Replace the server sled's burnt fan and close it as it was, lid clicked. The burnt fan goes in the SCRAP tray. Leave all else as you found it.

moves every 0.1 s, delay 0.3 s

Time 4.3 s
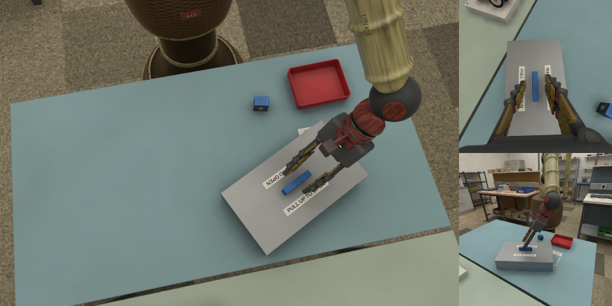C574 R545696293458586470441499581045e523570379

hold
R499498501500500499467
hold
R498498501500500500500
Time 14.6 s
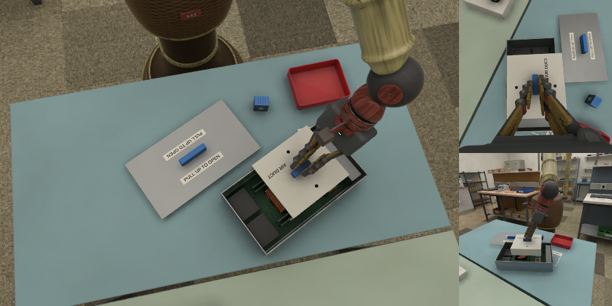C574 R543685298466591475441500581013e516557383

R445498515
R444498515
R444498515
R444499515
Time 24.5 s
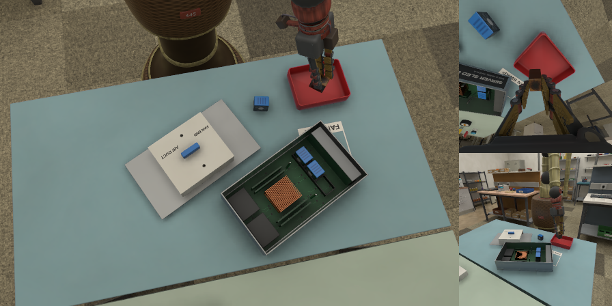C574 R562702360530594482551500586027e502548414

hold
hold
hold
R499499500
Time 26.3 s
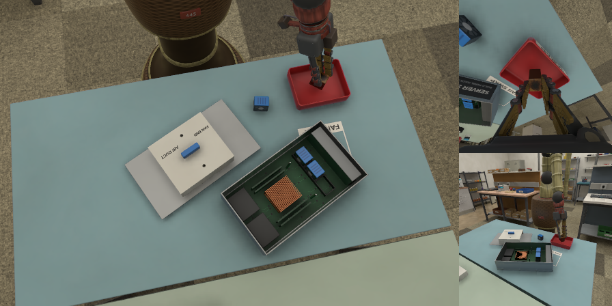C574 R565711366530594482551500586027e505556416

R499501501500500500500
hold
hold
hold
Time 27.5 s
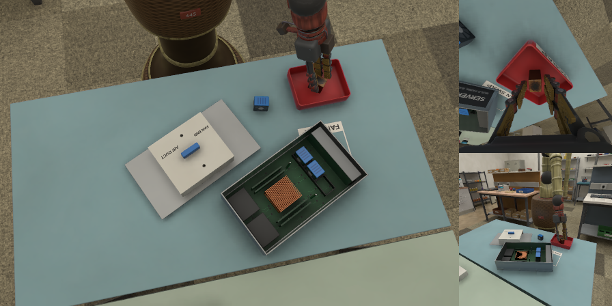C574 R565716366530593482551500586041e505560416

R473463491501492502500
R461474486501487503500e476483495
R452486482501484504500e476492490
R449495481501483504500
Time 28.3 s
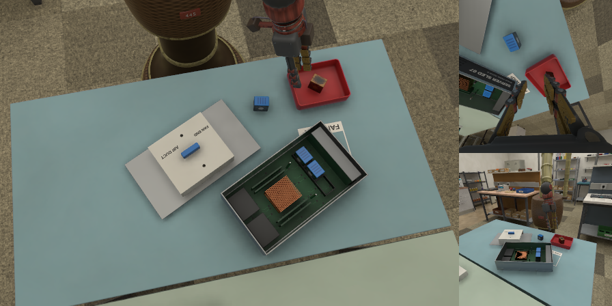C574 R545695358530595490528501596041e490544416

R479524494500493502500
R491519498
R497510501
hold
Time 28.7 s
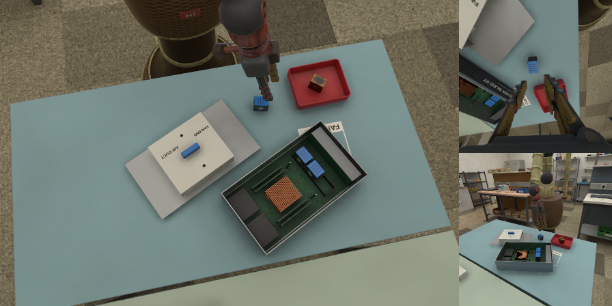C574 R527700352527596498507500600041e484548409

hold
hold
hold
hold
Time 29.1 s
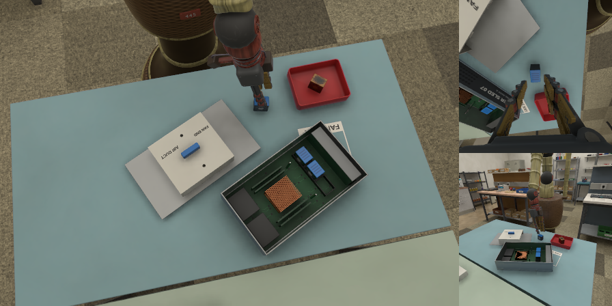C574 R525706351526596499504500600041e484552407

hold
R499505501
R499512501501500501500
R499517501
R500517500500500500500
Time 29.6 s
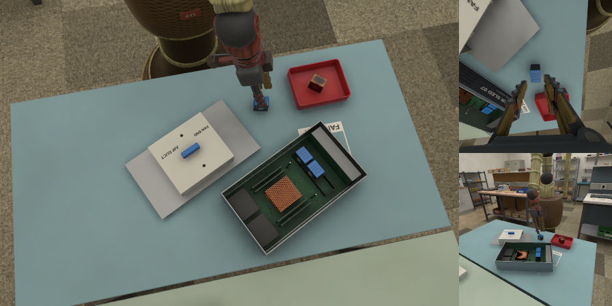C574 R525706351526596498505500600041e484552406

R499515500
R498511501
hold
R499500501
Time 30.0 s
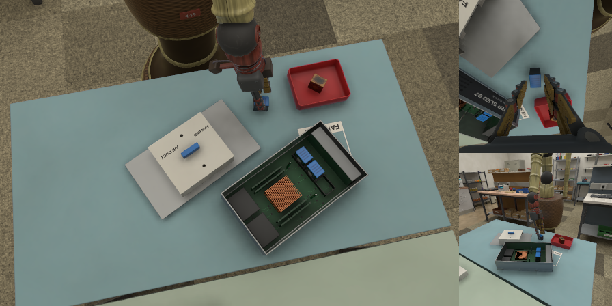C574 R526713351525597500505499600041e486557403

hold
R499499501500500500460
hold
hold
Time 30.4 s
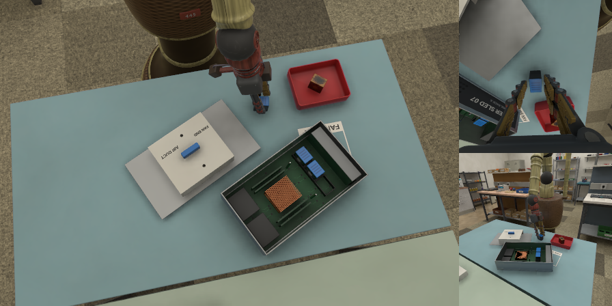C574 R525716351526597499505500600041e486559402

hold
hold
hold
hold
R499498501
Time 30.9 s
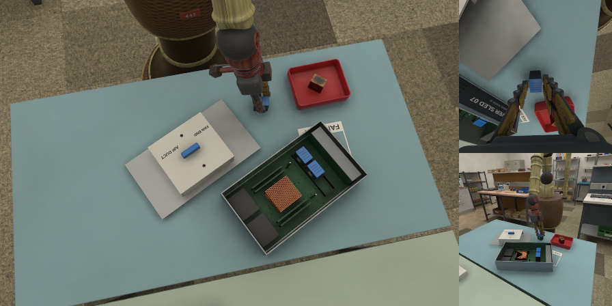C574 R525716351525597499505500600031e486559402

hold
hold
hold
hold
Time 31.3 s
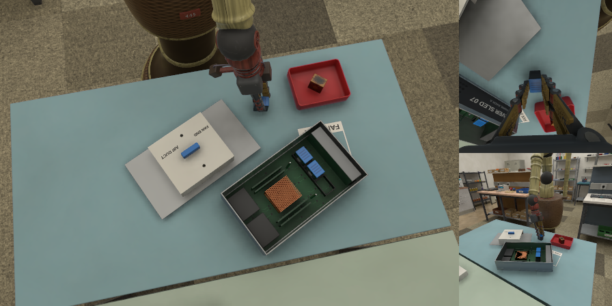C574 R525716351525597499505500600027e486559402

R499488501
R499475501
R499460500
R500453498500501500500
R508453488500505501500
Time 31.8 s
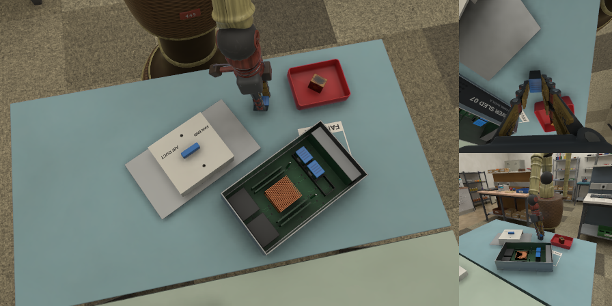C574 R525715351525597499505500600027e486558402

R516460478500510503500
R524475468500514504500
R528490463499516504500
R529498461498518504500
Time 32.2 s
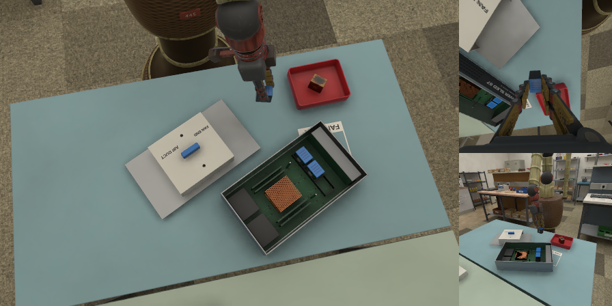C574 R527697349525597497508501600027e484546409

R529497461497518503500
R528496462497518503500
R528497463497518504500
R528498462498518504500
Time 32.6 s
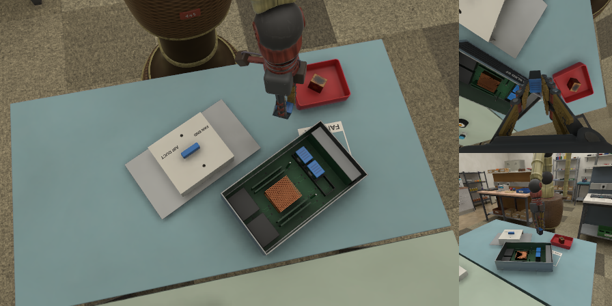C574 R538692334517598492530502595027e492546402

R528498461498518503500
R528497461497518503500
R527498462497518504500
R527502463497518504500
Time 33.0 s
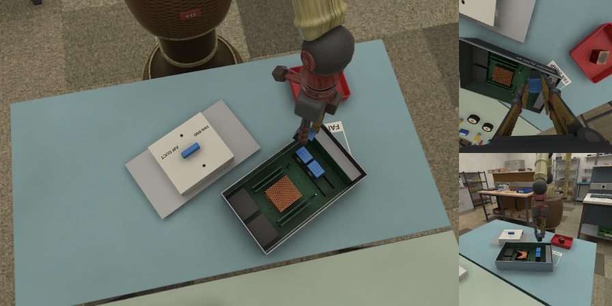C574 R551691317507599486553508584027e503553394

R525510467498516503500
R516525478498510502500
R506536491499504500500
R500533500499501499500
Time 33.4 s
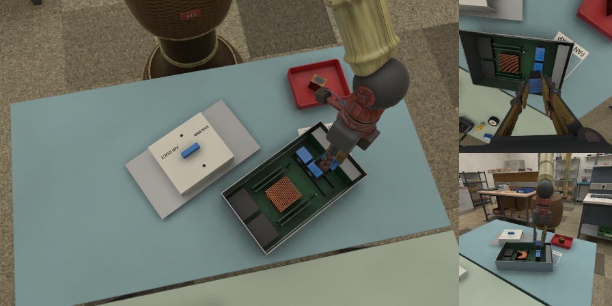C574 R563692300497599483573514567027e514565384

R498521502
R498509502
hold
hold
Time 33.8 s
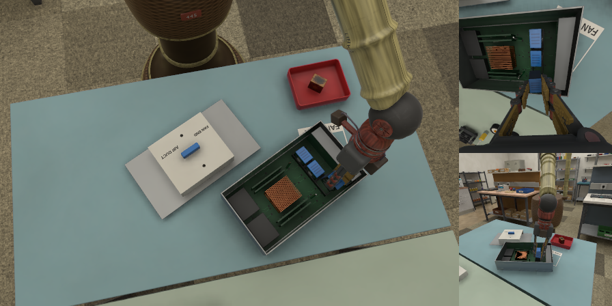C574 R568705294493598483579516560027e520579378

hold
hold
hold
hold
hold
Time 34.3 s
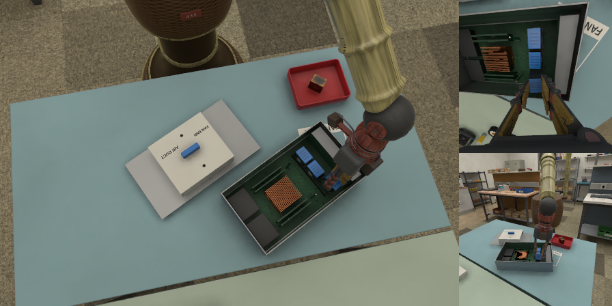C574 R568708294493598482579516560027e520581378

hold
R499497502
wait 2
R498498501
hold
R498499501
R498502502
R497506503499500500500
R497507503
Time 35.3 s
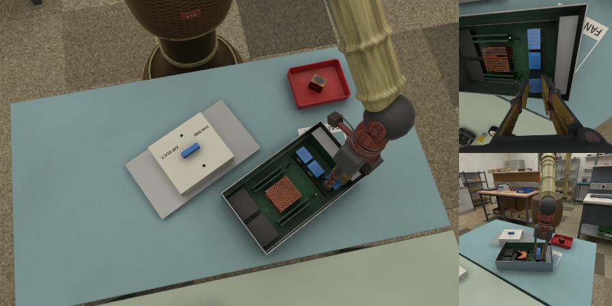C574 R568708294493598482579516560027e520581378

R498505502
R500501500
R501499500
R502498500
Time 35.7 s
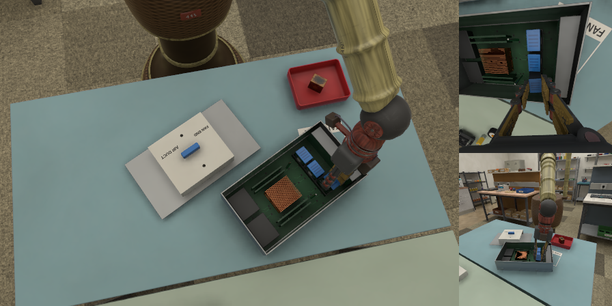C574 R567710295493598482579517560027e520582378

R501499500
R501499500
R501499501
R501498501
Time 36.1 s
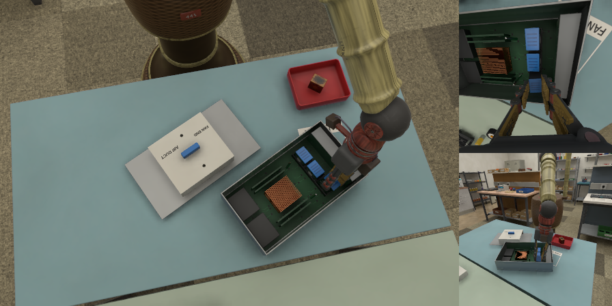C574 R568711294493598482579517560027e521583378

hold
hold
R499499501500500496500
R497501500500500493500
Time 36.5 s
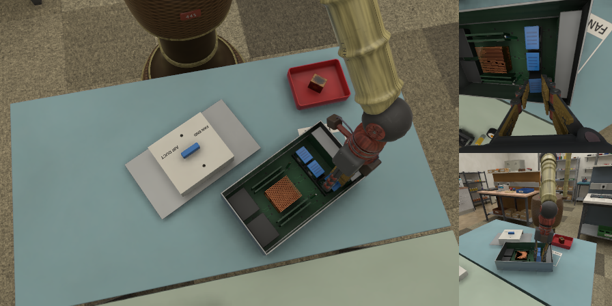C574 R568712294492598481578517559027e521583378

R495502500501500490500
R494503501501500489500
R493504501500500489500
R493504501500500491500
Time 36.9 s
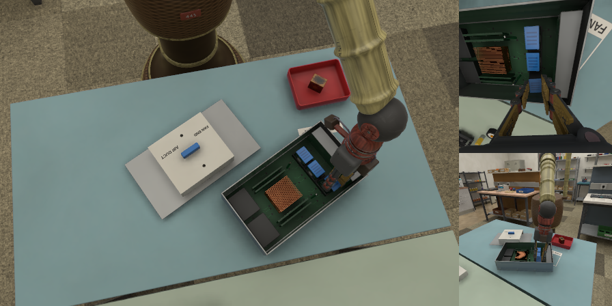C574 R568712294497598481579514559027e520582377

R494505502500500494500
R495506503
R496507504
R496508504
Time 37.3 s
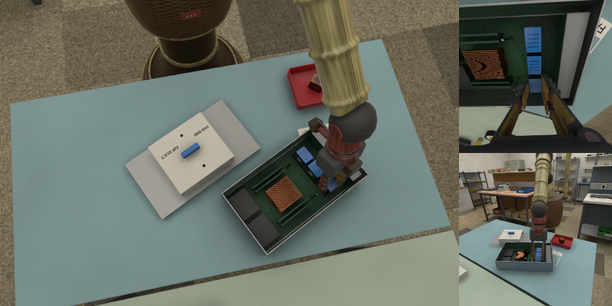C574 R566714294512598482580501559027e514580377

R495511505
R494514505
R494516506
R494518506
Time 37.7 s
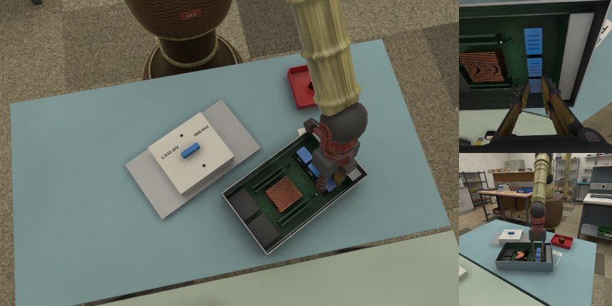C574 R566715294515597481580500559027e513580377

hold
hold
R495509504
R496501502501500502514
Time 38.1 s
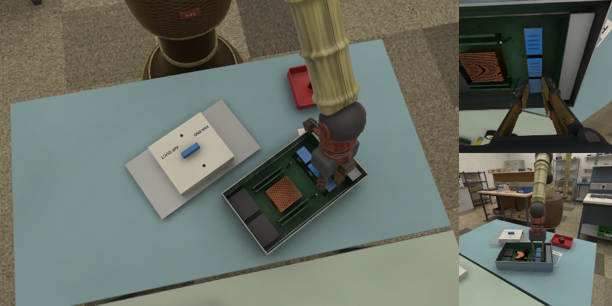C574 R566715294516597480580499559027e513580376

R496499502
hold
hold
R498496502500500500500
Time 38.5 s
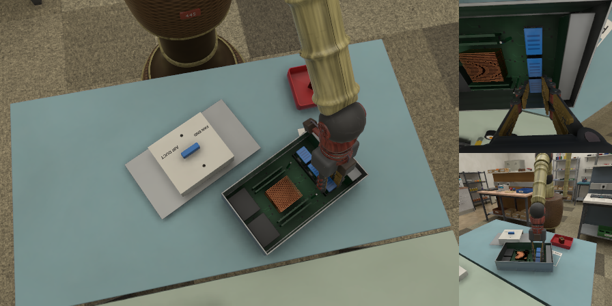C574 R566715294515597480580499560027e513580377

hold
hold
hold
hold
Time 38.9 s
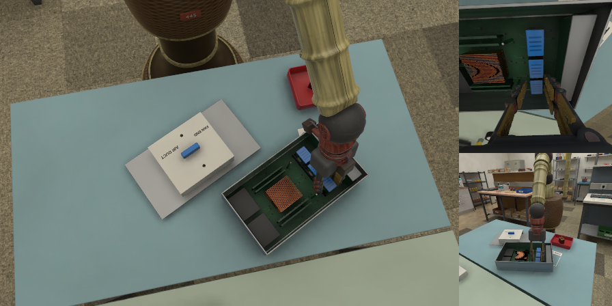C574 R565716294515597481580500559041e512579377

hold
R499487501
R499474501
R498459501
R494452502500498501500
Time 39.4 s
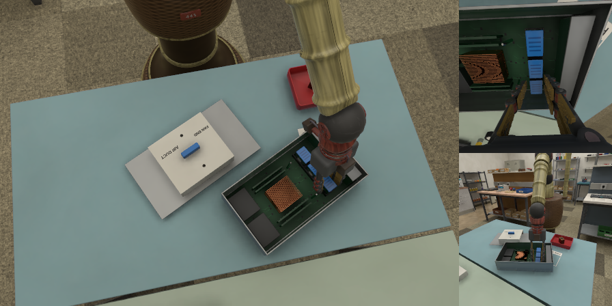C574 R565716295515597481580500560041e512579377

R484455504501493504500
R474466506501488507500
R468482508502485508500
R466493508502483509500
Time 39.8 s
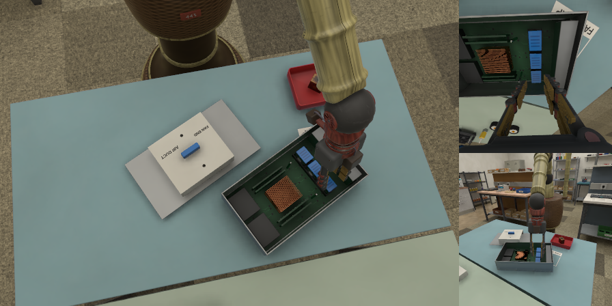C574 R564701295515597480580500560041e510569381

R466500509502483509500
R466500509501483509500
R466498509501484509500
R466498509501484509500
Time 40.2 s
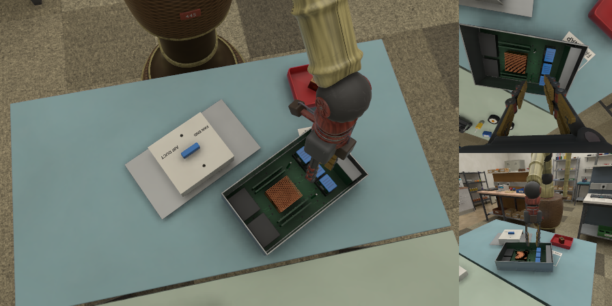C574 R553692298508598485565507576041e505561383

R465498508501484509500
R465499508502483509500
R466499508502483509500
R467499509501484509500
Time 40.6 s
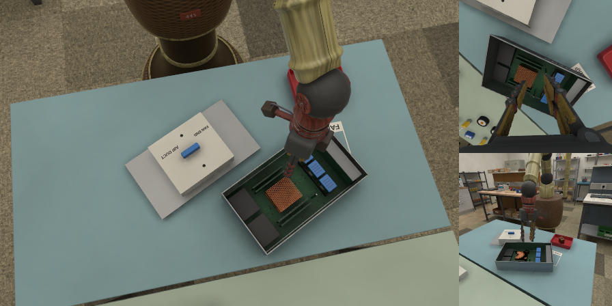C574 R539692301499599487543512589041e501558384

R467498509501484509500
R467497508501484509500
R466498508501484509500
R466499508501484508500
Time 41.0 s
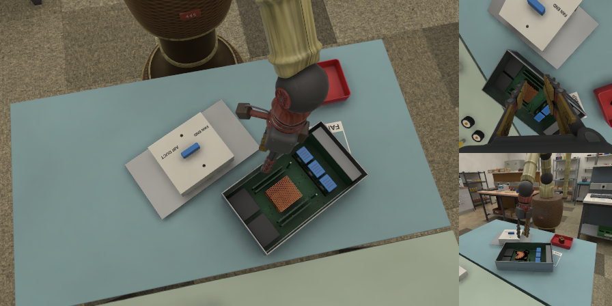C574 R524693304490599488518514597041e497555386

R466499509502484508500
R466498508501483509500
R466498508501483509500
R467498509501484509500
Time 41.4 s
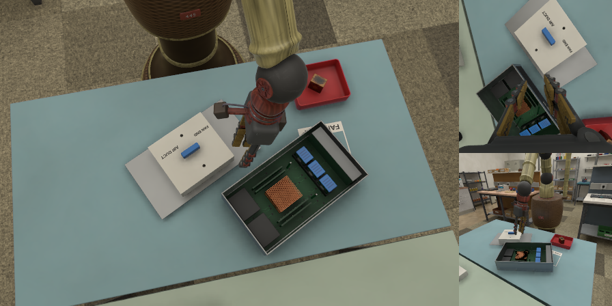C574 R510692308481597486493513599041e493552388

R467499508501484509500
R467499508501484509500
R468499508501485508500
R472499507501486507500
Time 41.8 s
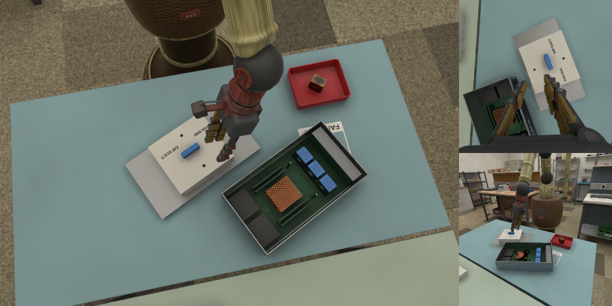C574 R496692311474595482467509594041e489549391

R479505506501490506500
R488510503500495503500
R496508501
R499502501500500501500
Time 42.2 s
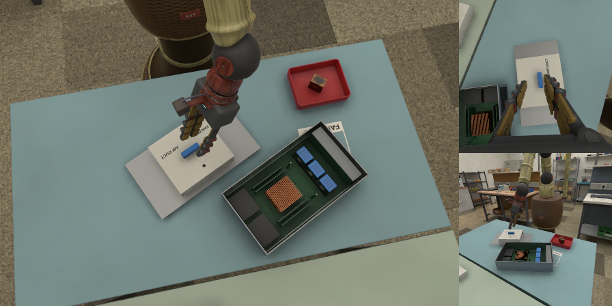C574 R483692314468592477445502584041e484547394

hold
hold
hold
hold
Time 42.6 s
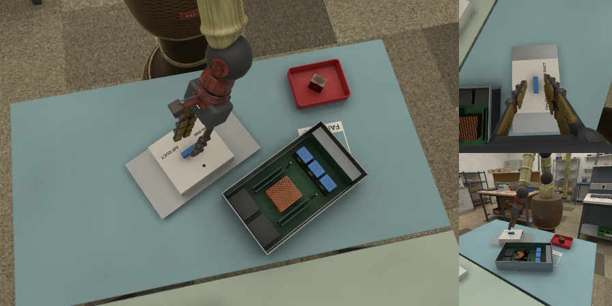C574 R481696314466591476442500581041e484549393

hold
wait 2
R499499500
hold
hold
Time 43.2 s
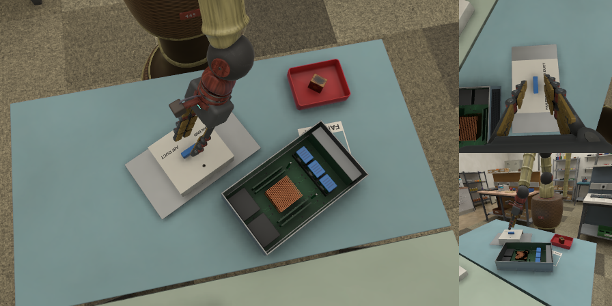C574 R481696314466591476442500581041e484549393

hold
R499506501500500500486
R499514501
R499519501
R500518500
R499516502500499499500
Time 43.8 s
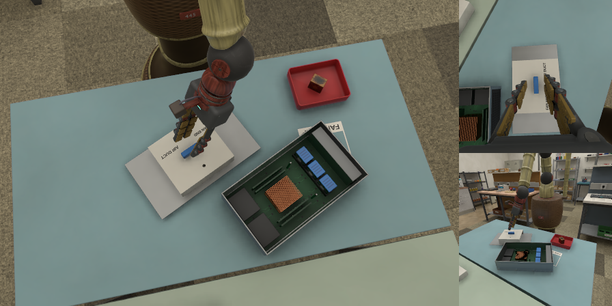C574 R481697314466591476442500581041e484550392

R499511501
R499505501
R499501501
hold
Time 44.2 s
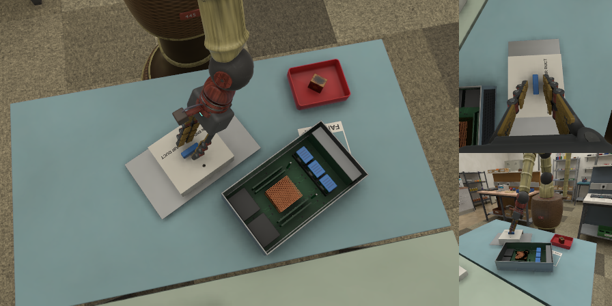C574 R481705314466591476441499581032e486555389

R499499501500500500473
hold
hold
hold
hold
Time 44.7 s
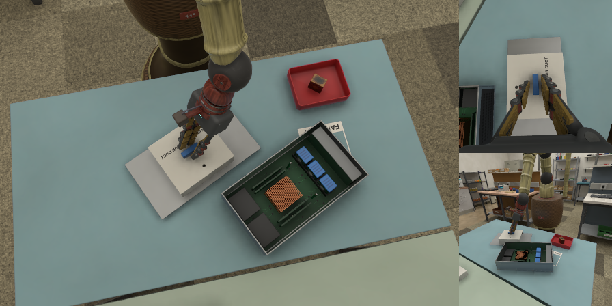C574 R481707314466591476441500581027e486556388

hold
hold
hold
hold
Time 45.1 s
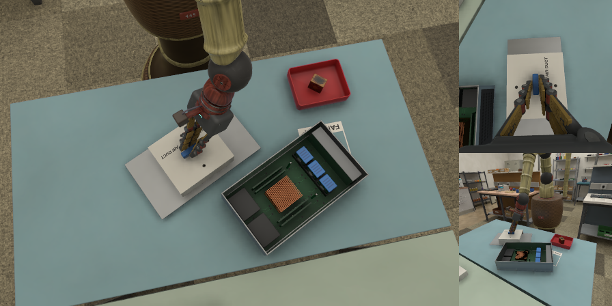C574 R481707314466591476441500581014e486557388

hold
hold
hold
R499488501
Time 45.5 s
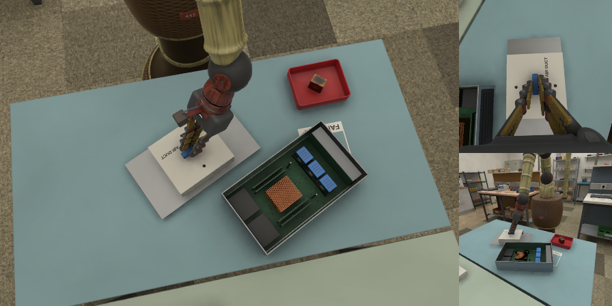C574 R481707314466591476441500581013e486557388

R499476501
R499462500
R501455500
R514456497
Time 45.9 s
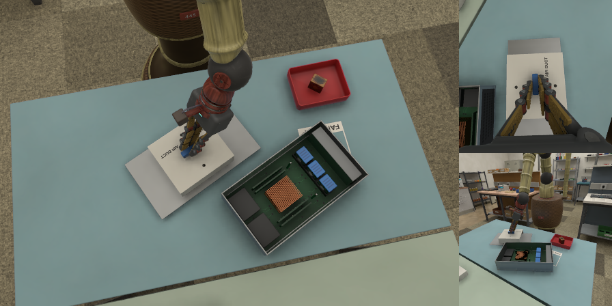C574 R481704314466591475441500581013e485556388

R528464493
R540479489
R548492487
R550499487
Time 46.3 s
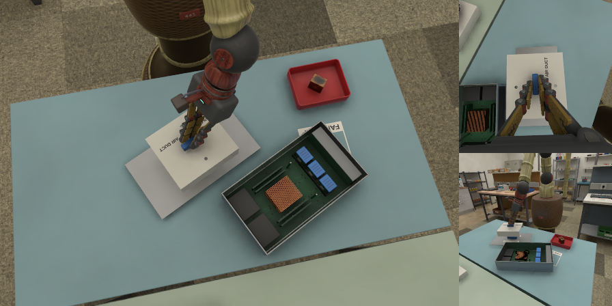C574 R485687314467591475441500581013e484545395

R550498487
R549497489
R549497489
R548498488
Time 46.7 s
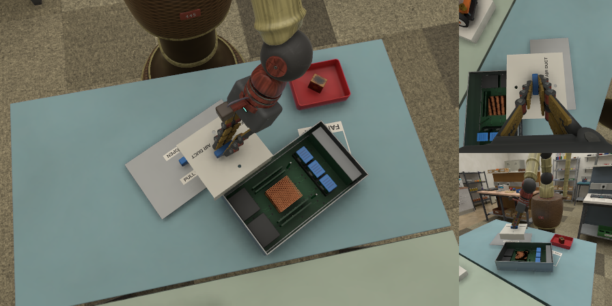C574 R505685308465591476441499581013e494547393

R549498487
R549498487
R548500488499499499500
R543509489
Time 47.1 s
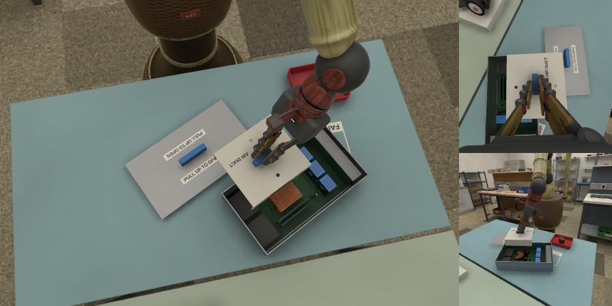C574 R526684302466591476441499581013e505553389

R535519491
R519531495
R506536499
R498531501
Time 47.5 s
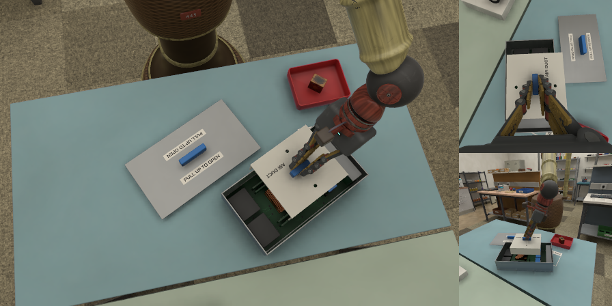C574 R547687297466591476441499581013e516562385

R497520502
R498508501
hold
hold
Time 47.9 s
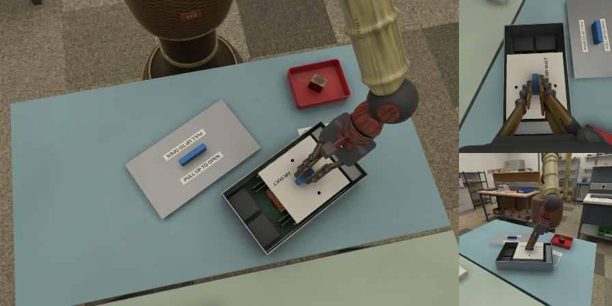C574 R550701296466591475441500581013e521574381

hold
hold
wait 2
R499502501
R499506501
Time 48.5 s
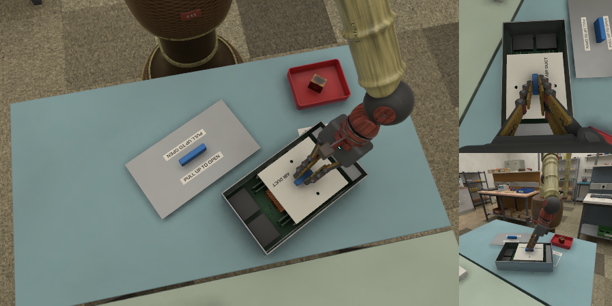C574 R550703296466591475441500581013e522575380

R499508501
R499507501
R498506501
R498505501
R498502501
